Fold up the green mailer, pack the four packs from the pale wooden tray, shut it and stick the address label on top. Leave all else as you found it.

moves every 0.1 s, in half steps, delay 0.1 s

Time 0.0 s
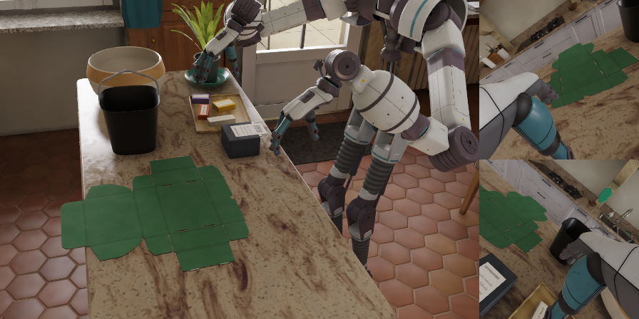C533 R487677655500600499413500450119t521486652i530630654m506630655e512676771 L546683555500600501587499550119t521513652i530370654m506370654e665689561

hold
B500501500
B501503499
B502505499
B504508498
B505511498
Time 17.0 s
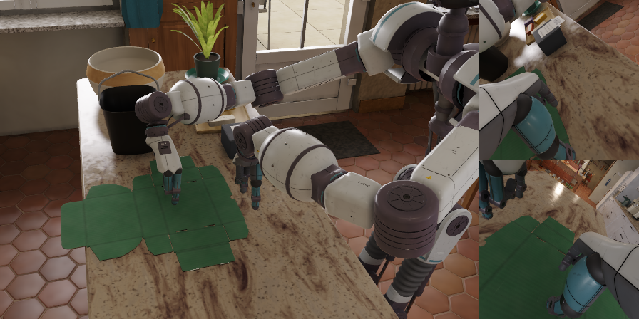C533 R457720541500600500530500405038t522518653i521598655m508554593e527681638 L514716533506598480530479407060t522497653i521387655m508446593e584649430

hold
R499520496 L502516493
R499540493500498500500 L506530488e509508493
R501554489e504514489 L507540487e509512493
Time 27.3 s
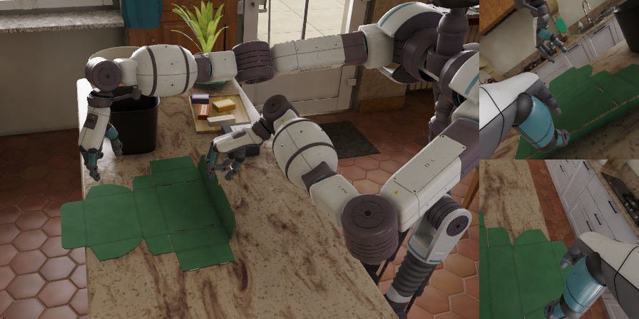C533 R413694536512597523457526414053t521508654i522608655m509554593e514641598 L493708543479597493593522530017t521468653i523416655m509445593e576673449

L504556502498500504500t500496500i500503500e513524500
L503552500498500504500t500494500i500505500e510520500
L500540500i500505500e508516501
L500536500t500495500i501505500e508516501
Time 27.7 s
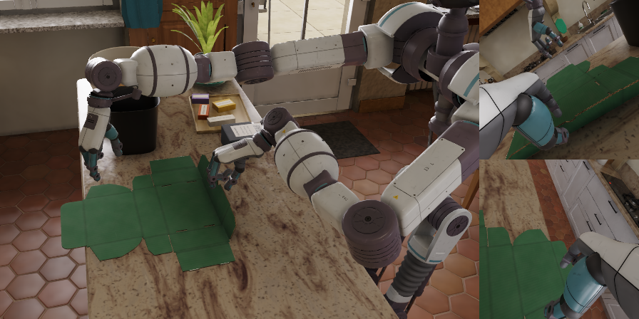C533 R413694536512597523457526414053t521508654i522608655m509554593e514642599 L493717543477597492592525530011t522464653i523420655m509445593e577677450

L500524500t500495500i501505500
Lt500495500i501505500
Lt499495500i500505500
Lt499495500i500505500
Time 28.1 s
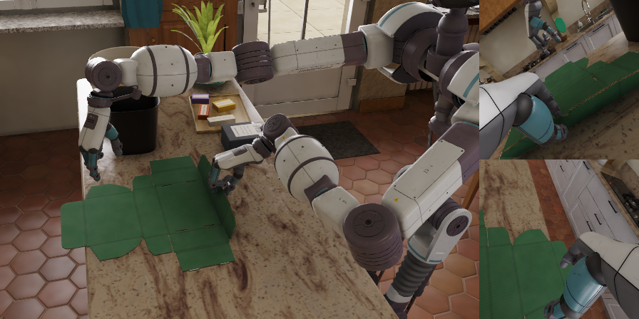C533 R413694536512597523457526414053t521508654i522608655m509554593e514642599 L493721543477597492592525530001t522457653i524426655m509445593e579679450

Lt499495500i500505500
Lt500495500i500505500
Lt501495500i501505500
Lt501496498i501505498
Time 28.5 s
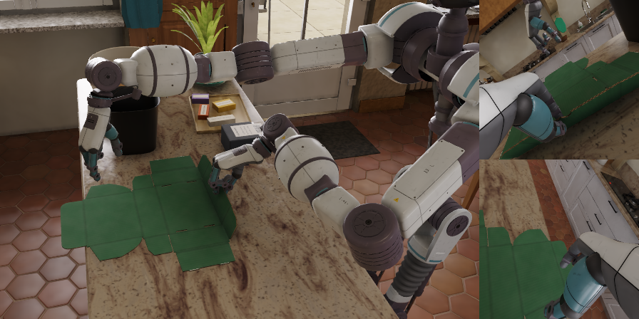C533 R413694536512597523457526414053t521508654i522608655m509554593e514642598 L493721543477597492592525530000t521453654i524431655m509445593e579679450

Lt502486494i503514494m500500497
Lt503476490i504523489m500501496
Lt503473489i505526488
Lm500500496
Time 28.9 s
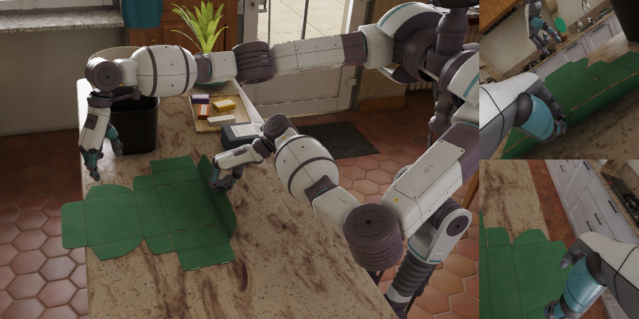C533 R413694536512597523457526414053t521508654i522608655m509554593e514642598 L493721543477597492592525530000t524451653i530433655m509446590e579679450

Lt500475489m500500496
L498498501t503475489m500500496
Lm500500496
hold
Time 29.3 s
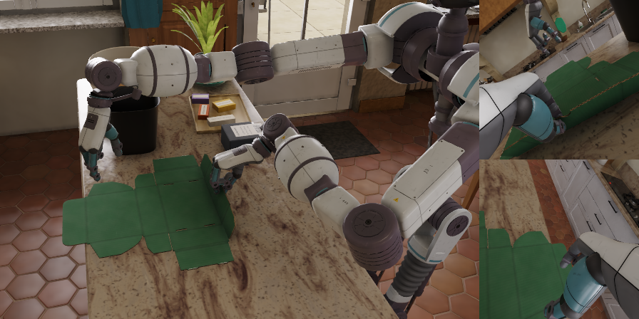C533 R413694536512597523457526414053t521508654i522608655m509554593e514642598 L493721543476597492592525530000t521450652i525433654m509446585e578679450

L500500500500500500500m500500496
hold
L503500498m500500497
L513500484m500499498
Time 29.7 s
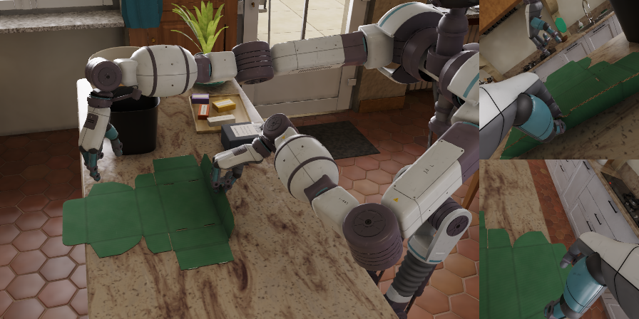C533 R413694536512597523457526414053t521508654i522608655m509554593e514642598 L493721543476597492592525530000t521450652i525433654m509446581e578679450

L525500467
L535500457e535494457
L537500453e538492455
L537500453e538492455
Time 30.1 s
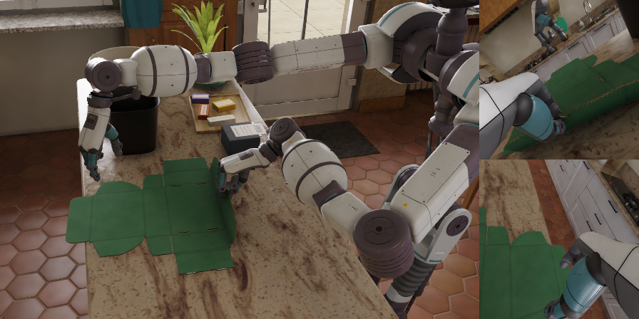C533 R413694536512597523457526414053t521508654i522608655m509554593e514642598 L499721537476597492592525530000t520450652i525433654m509445580e583679444

R500502500 L536502456e539494456
L536502456e541492458
L535500454e542490459
L537500453e543490458
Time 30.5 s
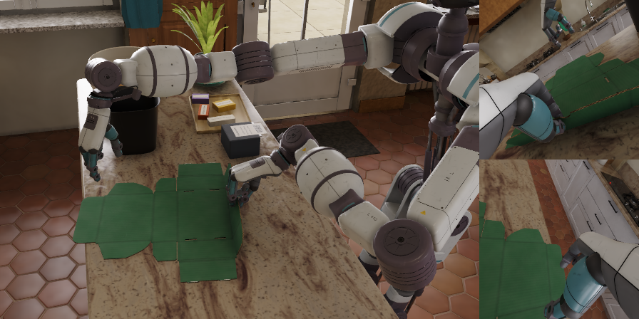C533 R413694536512597523457526414053t521508654i522608655m509554593e514642598 L506721527476597493592525530000t520449652i525433654m509445580e592678435

L538502455e545492460
L533500458t506476490m500499499e543490464
L527500463e538488467
L518502478
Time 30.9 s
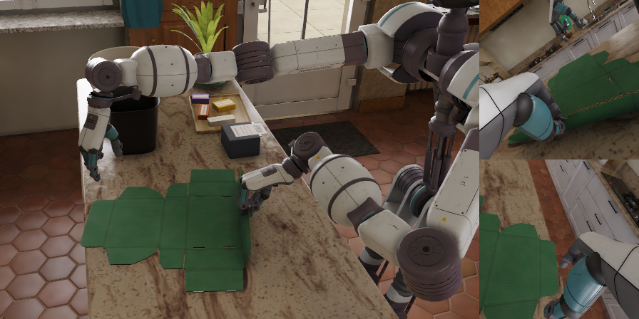C533 R413694536512597523457526414053t521508654i522608655m509554593e514641598 L514721517476597493592525530000t520450652i525433654m509444579e603675425

hold
L500500500
hold
hold
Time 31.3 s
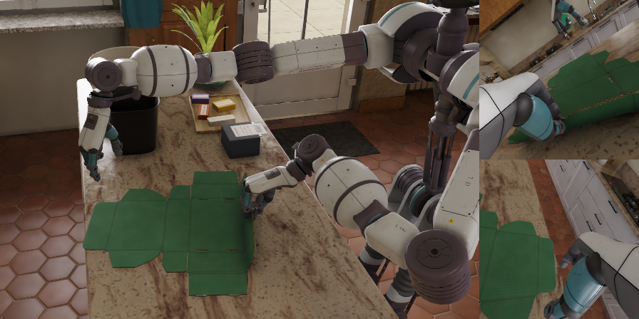C533 R413694536512597523457526414053t521508654i522608655m509554593e514641598 L515721516476597493592525530000t520450652i525433654m509444579e604675424

hold
hold
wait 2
L499500498500492500500
L499500498500486500500
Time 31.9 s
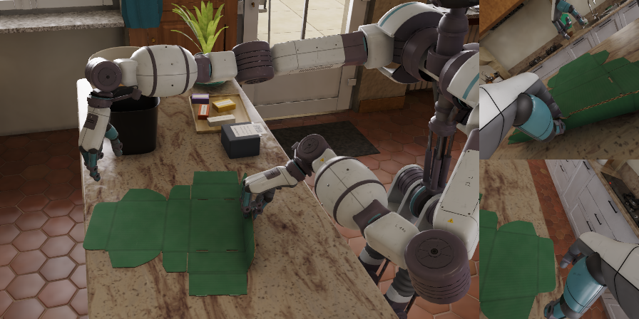C533 R413694536512597523457526414053t521508654i522608655m509554593e514641598 L515721516476597493592525530000t520450652i525433654m509444579e604675424

L497500500499482498500
L497500500497482500500
L497500500498480501500
L497500500500480500500t508475490i505524489
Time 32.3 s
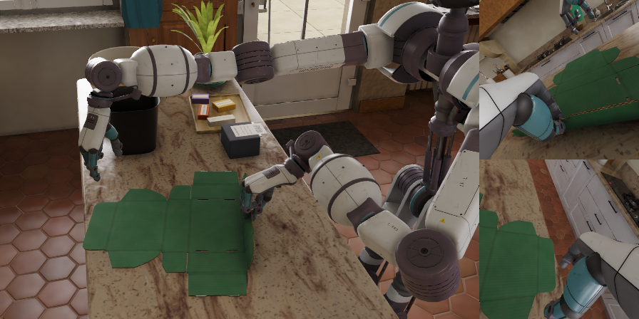C533 R413694536512597523457526414053t521508654i522608655m509554593e514641598 L515721516477597490588525541000t519450652i525434654m509444579e601677428

L497500500499482498500e478510520
L498500501499484498500
hold
L500502500
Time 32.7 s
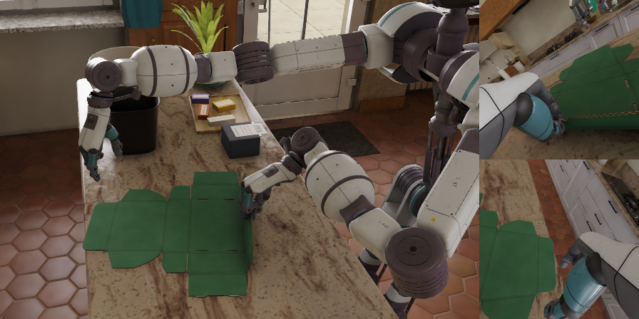C533 R413694536512597523457526414053t521508654i522608655m509554593e514642598 L514721516479597487582524552000t519450652i525434654m509444579e597680432

L499502498498498501500
hold
hold
R505518519500508500500 Lt507481493i503518493
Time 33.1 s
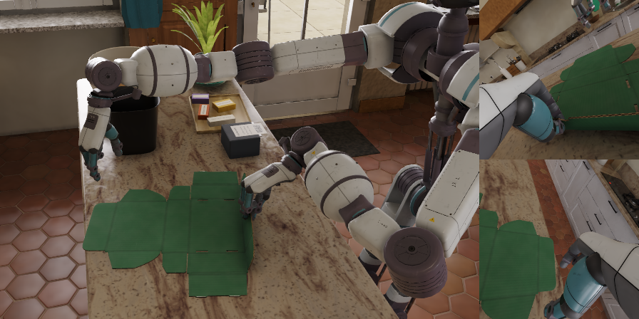C533 R413694536512597523457526414053t521508654i522608655m509554593e514641598 L514721516479597487581525552000t519450652i525434654m509444579e597681433

R514536540500518500500 Lt502493498i501506498
R521560565500524500500e502572616 L500500500t500501500i500499500
R525564574499526498500e509570618 L500498503
R526568579499524498500e516566610 Lt501501500i500499500
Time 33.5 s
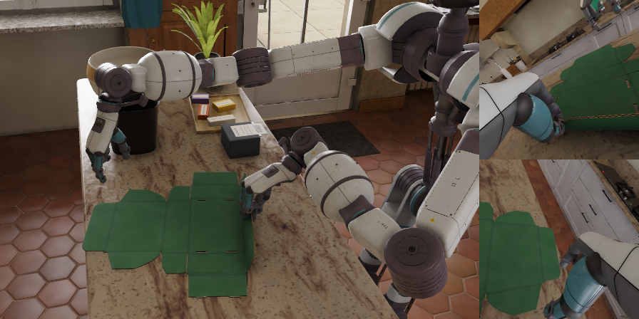C533 R416702545514597522446526420053t521508654i522608655m509554593e514651612 L514721516479597487581525552000t518452653i525432654m509444579e597680433

R526570571499520498500e522560595
R522558557500514500500 Lt501502500i499497500
R517542540 L500492497t502508500i499492500m500502503
R510526523 L502464499t503513500i498487500m500501504
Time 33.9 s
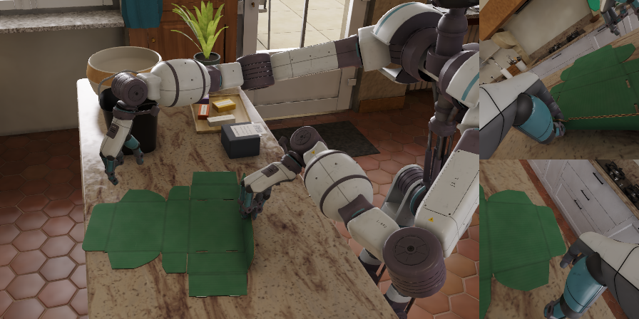C533 R421715559517597520436526428053t521508654i522608655m509554593e518663633 L514721516479597487581525552000t518454653i524430654m509444579e596681433

L500436500500502500500t502503500i499497500m500503506e485468494
L497426500499510498500t502501500i500498500m500500508e486454486
L495438497498520497500t501502500i500498500m500500505
L495466497496530495500t500507500i499493500m500500503
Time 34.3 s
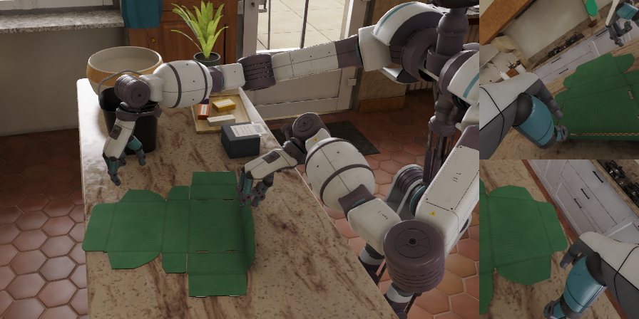C533 R422717561517597519436526428053t521508654i522608655m509554593e519665635 L514707516479597487585525546006t521461653i524423654m509446588e595673430

L492486496495536497500t500510500i499490500m500500503
L489498496495538497500t500511500i498489500
R500500500 L489500496495538497500t500511500i498489500m500500503e533468464
L490502497495540497500t500512500i499489500m500500503e533466464
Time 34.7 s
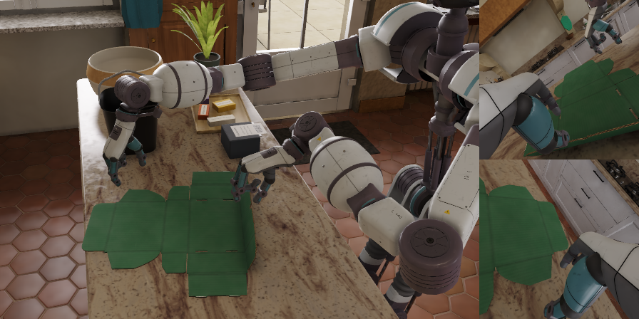C533 R422717561517597520436526428053t521508654i522608655m509554593e519665635 L512705515478597488594524525022t521472653i522411654m509446590e599668425

L490500497495540497500
L492504496496540495500m500499501
L489500496496540495500
L489500496498540497500i500499500
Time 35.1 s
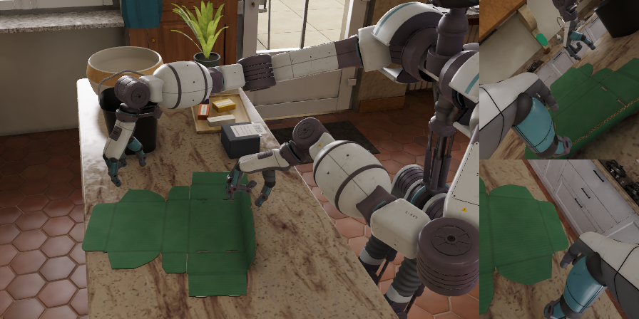C533 R422717561517597520436526428053t521508654i522608655m509554593e519665635 L510705515478597490598522496037t521481653i522402654m509446593e604662418

L489502496498540497500
L492502496495540497500e519464479
L489500496495540497500
L490500497496540495500
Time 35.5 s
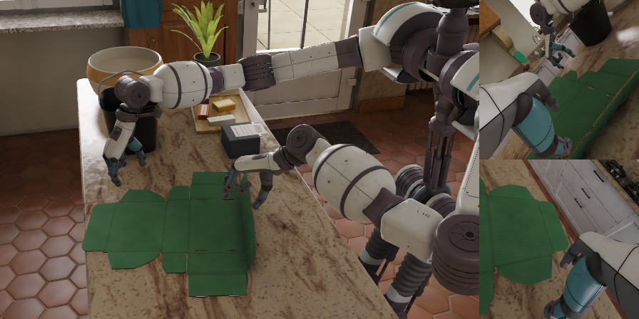C533 R422717561517597520436526428053t521508654i522608655m509554593e519665635 L508705514478597493593519468038t521482653i522402654m509445593e609656414

L489504496496538495500
L489502496496538495500
L489502496496540495500
L489500496493540495500
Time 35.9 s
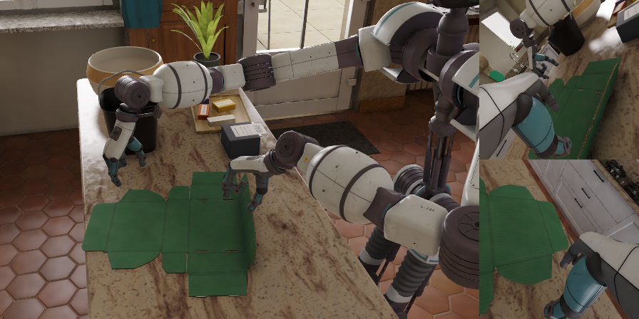C533 R422717561517597520436526428053t521508654i522608655m509554593e519665635 L506705514479598496581515443038t521482653i522402654m509445593e610649412

L490502497493540495500
L490502497495540494500
L490500497496538495500
L490500497496538495500
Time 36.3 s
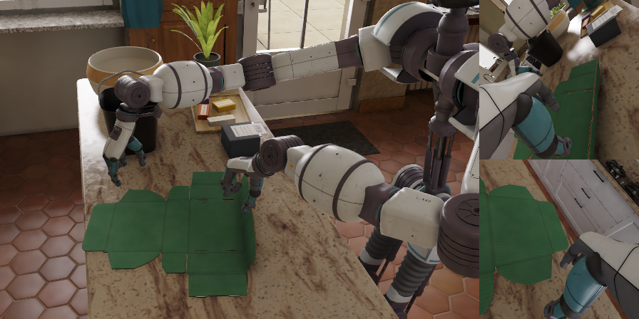C533 R422717561517597520436526428053t521508654i522608655m509554593e519665635 L504706513481598497562510422038t521482653i522402654m509445593e608642412

L490500497493540495500
L489500496493540495500
L489500499493540495500
L490502497495538494500e469502519
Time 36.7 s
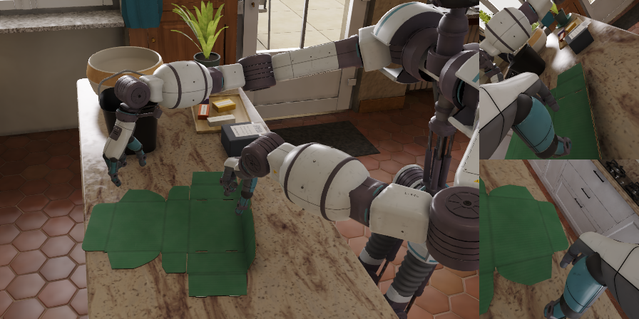C533 R422717561517597520436526428053t521508654i522608655m509554593e519665635 L502705513483598498538505408038t521482653i522402654m509445593e603640414

L490504497496538495500e468504520
L489520496495536497500
L490544497495534497500
L493572501496520498500
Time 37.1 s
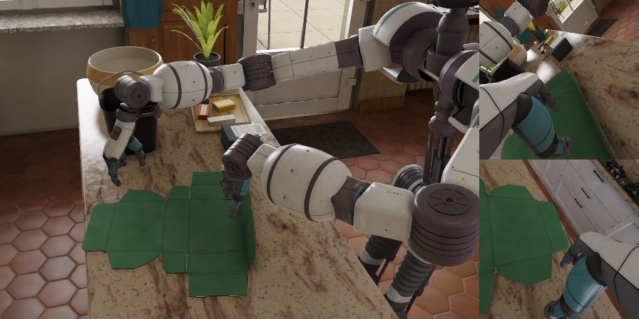C533 R422717561517597520436526428053t521508654i522608655m509554593e519665635 L500708512485599500512501401038t521482653i522402654m509445593e597642418

L496592501499508498500e490540516
L500592500
L500574497
L503560500
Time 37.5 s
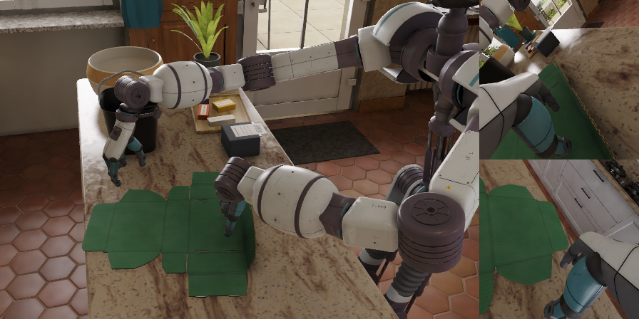C533 R422717561517597520436526428053t521508654i522608655m509554593e519665635 L499726512486599500505501400038t521482653i522402654m509445593e594650422

L500546500498500501500
L502538499
Lt501500501
Lt501499501i500498501
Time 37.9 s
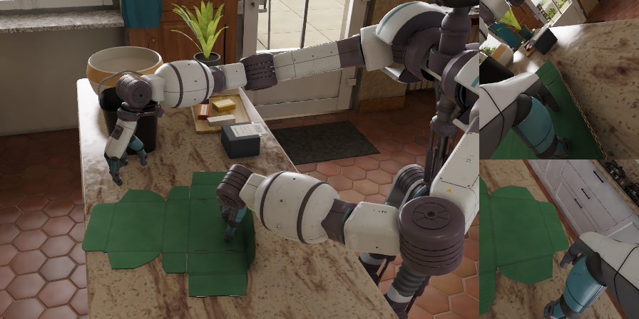C533 R423717561517597520436526427053t521508654i522608655m509554593e520665635 L500729513484599500506501400038t520483653i521403654m509445593e594654423

L499538496
Li500497501
Lt502498501i500496501
R490494497
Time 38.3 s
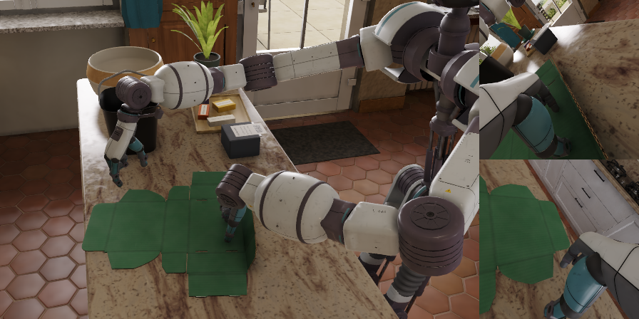C533 R423718561517597520436526428053t521508654i522608655m509554593e520665635 L500729513485599500506501400038t520483653i521404654m509445593e594654423

R488492497
R486490496 Li500495501
R488492497 Lt503498500
R490496497
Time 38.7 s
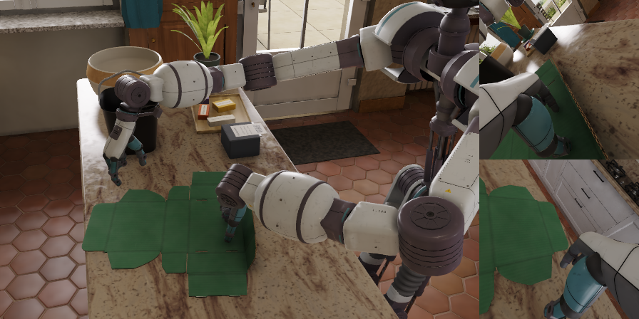C533 R422717561517597520436526427053t521508654i522608655m509554593e519665634 L500729512485599500506501400038t520483654i521403654m509445593e594654423

Li501495501
Li501495501
Li501494501
R493512495
R494528492 L499540498t503499501
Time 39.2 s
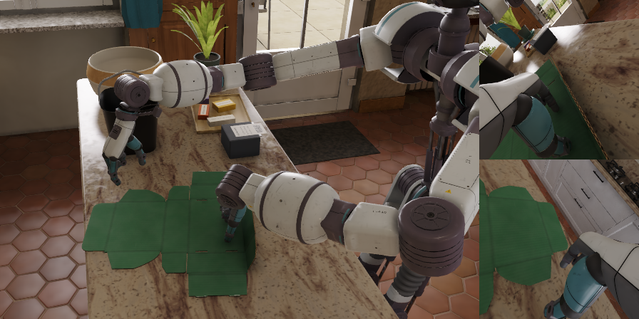C533 R422716561517597520436526428053t521508654i522608655m509554593e519664634 L500729512485599500506501400038t521482653i521403654m509445593e594654423

R494538492
R494534492
R493530495 Lt504499500
R495530497 Li501493501
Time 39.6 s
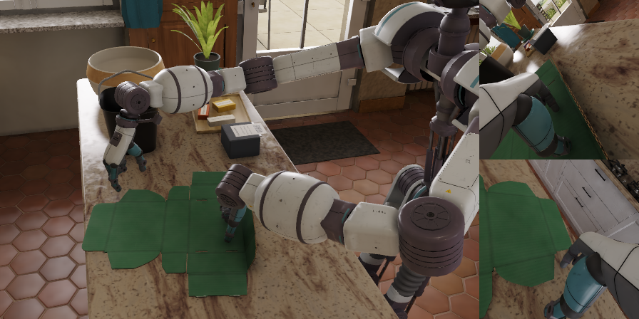C533 R422722559517597520436526428053t521508654i522608655m509554593e520667632 L499729512485599500506501400037t521482654i521403654m509445593e594654423

R494522499
R494512499
Ri500502500
Li501493501
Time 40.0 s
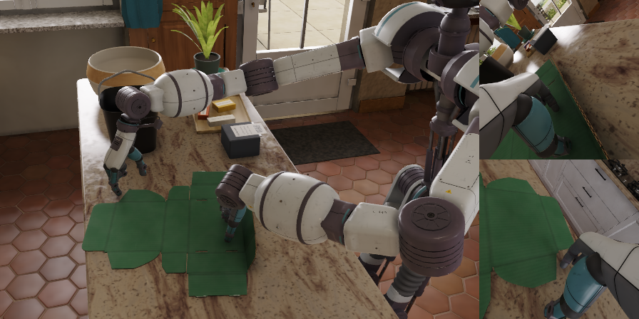C533 R422725559517597519436525427053t521508654i521607655m509554593e520668632 L499729512484599500505501400037t521482653i522403655m509445593e594654423

R494510499
R500508497 Lt504500500
R511506494i500503500 Lt504500501i501492501
R517506492
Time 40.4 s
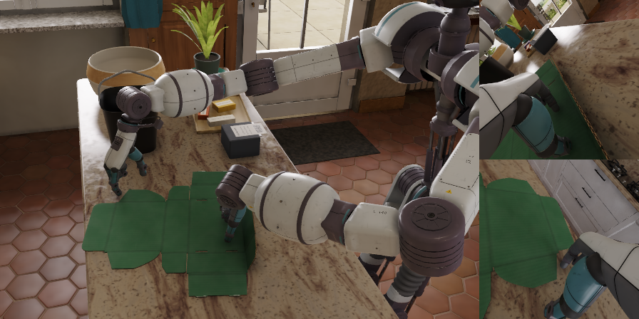C533 R422725559516597519436525427053t521507653i521607655m509554593e520669633 L499729512485599501505501400037t521482653i522403655m509445593e594654423

R519506492
R513504494i501501500 Li500491501
R505500496i502500500
R502490496i503497501
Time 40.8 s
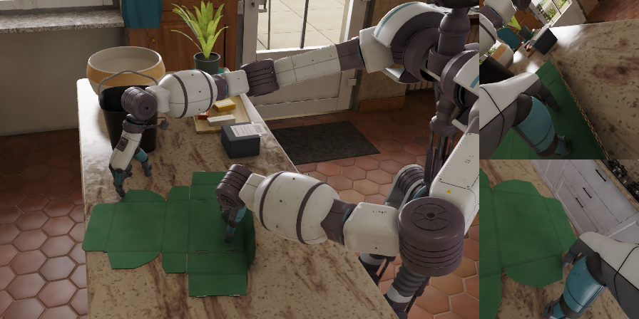C533 R426725558516597519435525428055t521507653i519612654m509554593e522670636 L499729512485599500505501400037t521482654i522403655m509445593e594654423

R501478494 Li500490500
R503464495i504494501 Lt503500500
R508454497 Li500490500
R512456496i505493501e495480517
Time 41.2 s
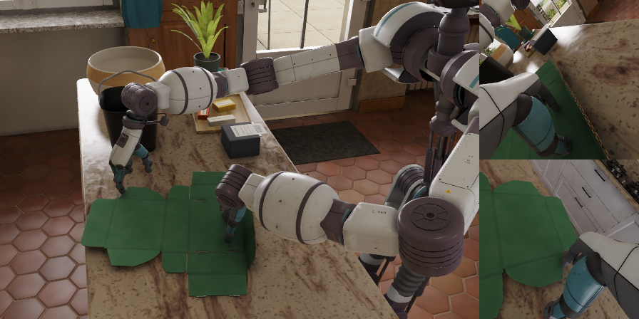C533 R427721558516597520435525428056t521507653i519613654m509554593e521669637 L499729512485599500505501400037t522482653i522403655m509445593e594654423

R515464496i505491501
R515472496 Li499489500
R516474495i506489501
R519476495i506488501
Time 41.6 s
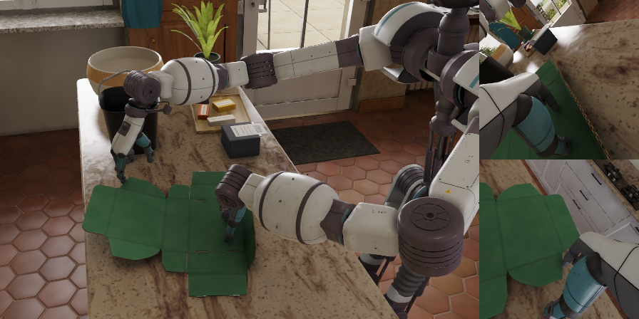C533 R429711559516597519434525429056t521507653i519613654m509554593e521665641 L499729512485599500505501400037t522482653i522403655m509445593e594654423

R525476496i506487501 Lt503501500
R528478496i507486501
R529478498i507485501
R509486498495502491500
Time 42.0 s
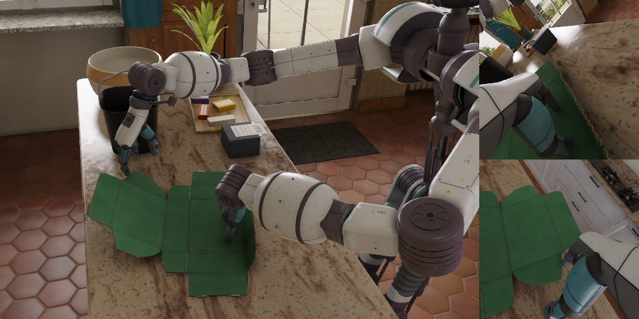C533 R433705559515597519434524429055t521507653i520612654m509554593e521664644 L499729512485599500505501400038t522482653i522402654m509445593e594654423

R480496501492510486500i505487501 Lt503501501
R452522504488518482500 Li499489501
R437544504484524480500i499501500
R438568503482522481500i496509500
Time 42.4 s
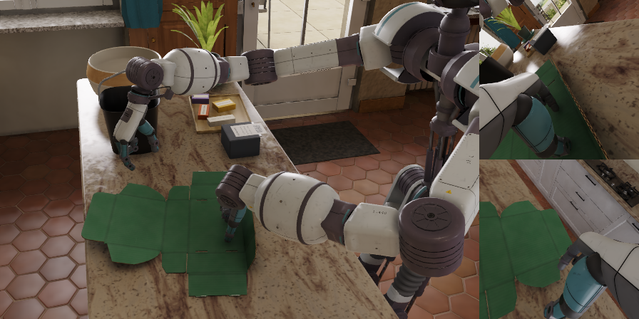C533 R431703559523597512430524432048t521507653i526598655m509554593e520664642 L500729512485599500505501400037t521481653i521402654m509445593e594654423

R450582501484518482500i496510500 Li500489500
R468584502489512489500 Lt504502501
R484582500491508495500 Lt504503501
R508558497495502497500 Li500489500
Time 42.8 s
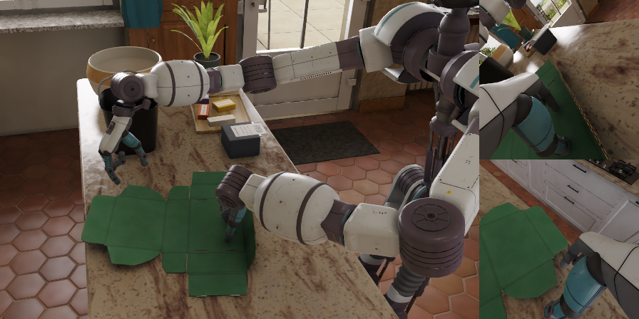C533 R422716558535594497425526439053t521507654i522607655m509554593e519667632 L499729512485599500505501400037t521481653i521402655m509445593e594654423

R529528492e514522530
R535478493498492501500 L500540500
R534446498498484501500 Lt503503500
R537426504499476498500i500499500
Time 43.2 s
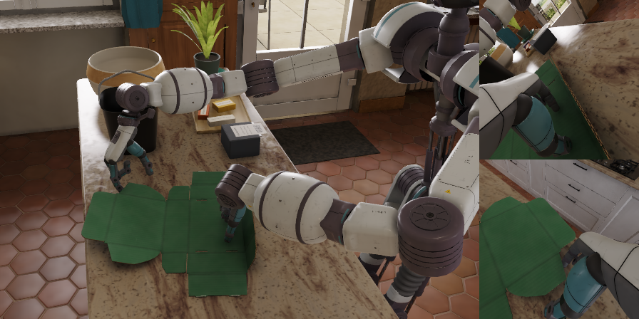C533 R427721557536593495426525438054t521507654i521609655m509554593e522671637 L499729512485599500505501400037t522481653i522402655m509445593e594654423

R546420507499468498500 Lt503504500i499488500
R552432507499462498500i501498500
R556448507499460498500i502497500
R555462505499458496500i502497500
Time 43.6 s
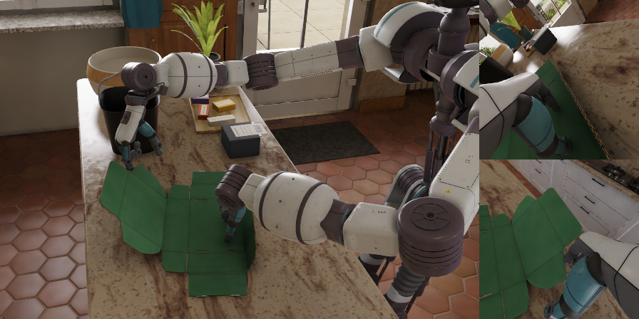C533 R437704559534594501440523424054t521507653i520610654m509554593e522667644 L499729512485599500505501400038t522482653i522402654m509445593e594654423

R554470503499458496500e500490516 Lt503503501
R551478503499460498500
R550484502499460498500
R544490501498464497500 Lt503504501
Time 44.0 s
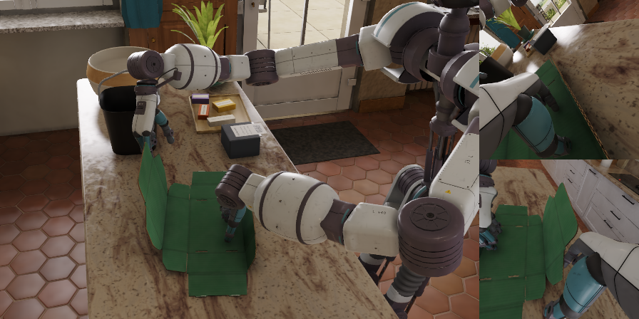C533 R449696561532594510463522410053t521507653i521608654m509554593e523666648 L499729512485599500505501400037t521482653i521402654m509445593e594654423

R536494500499470496500i501499500 Li499487500
R520498499499480496500
R506502498500490497500i502499501
Lt503505500
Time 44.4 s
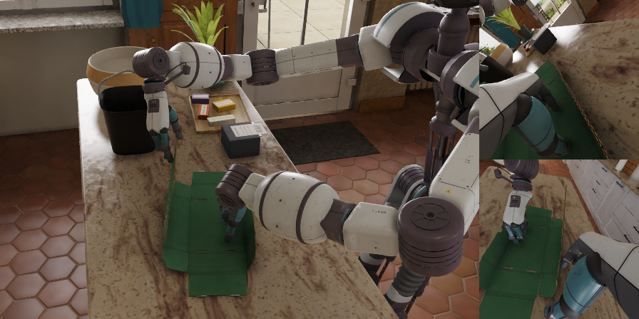C533 R458693561530594516484522404053t521507653i521607654m509554593e523666649 L499729512485599500505501400037t521481653i521402654m509445593e594654423

hold
Ri501500500
Ri500501500 Li499487501
R488512491499494498500 Lt503505501
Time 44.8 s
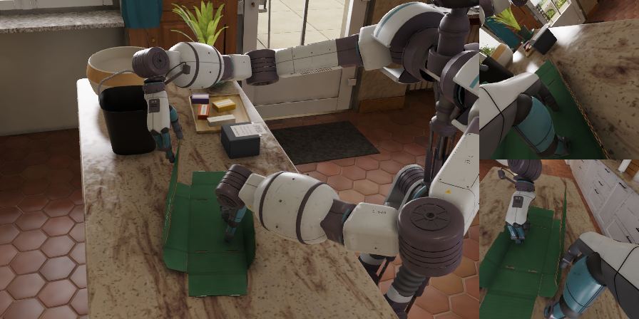C533 R458693561530594516485522404053t521507653i522607655m509554593e523666649 L499729512485599500505501400038t521482653i521402654m509445593e594654423

R481522479499486498500
R473538463499480498500
R466552450500476500500i500501499 Li500486500
R466566448500480500500
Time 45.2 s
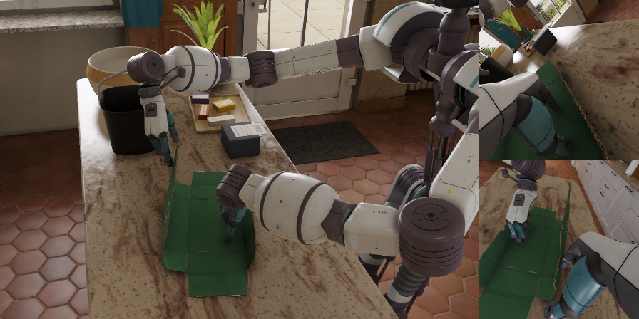C533 R455696558529594518492521402053t521507653i522607655m509554593e521666642 L500729512485599501505501400037t521482653i521403655m509445593e594654423

R470578450500486500500i500502499
R475588461
R479592471 Lt503506500i500486499
R485586481
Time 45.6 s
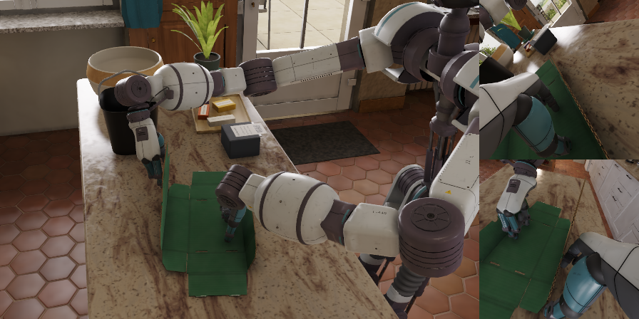C533 R450710548528594520503520402054t521507653i521608654m509554593e519667627 L499729512485599500505501400037t521481653i521402655m509445593e594654423

R490574487t501501500i501501501e505516481
R505550491i501500501
R524522491i500499501
R532498492 Li499486501
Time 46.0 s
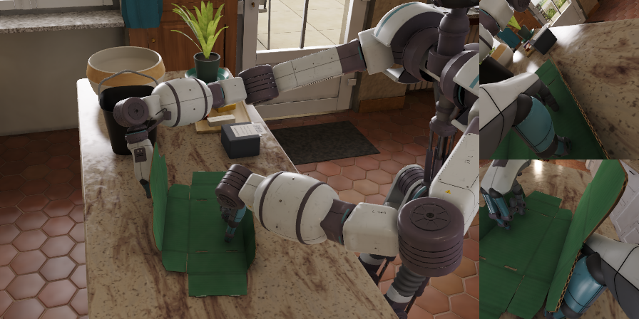C533 R449724545528594521503521402054t521508653i522610655m509554593e520671623 L499729512485599500505501400038t522482653i522402654m509445593e594654423

R535480493t501503500i502497500m500500499 Lt502506501
R542474492t500507500i502494500m500500496 Lt502506501
R549474494t500506500 Lt501505501i499488500
R556484497t500503500i501500501m500500496 Lt499498500i499501500
